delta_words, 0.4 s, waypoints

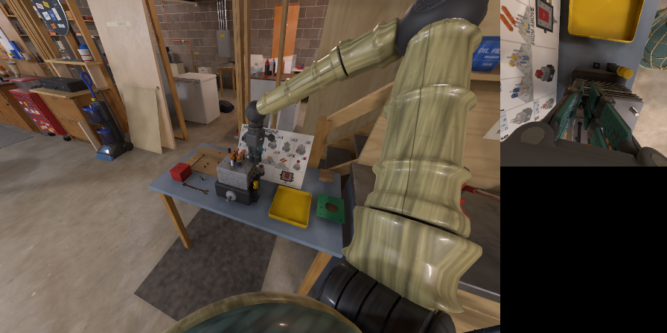R 24 468 658, 0 100 0, -52 0 -85, 12. Base. Head -32 38. Camera 683, 0 62 79, 100 0 0

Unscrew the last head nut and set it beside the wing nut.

R right 1 down 1 away 14 ccw 50 close 4 B500500500 E501500
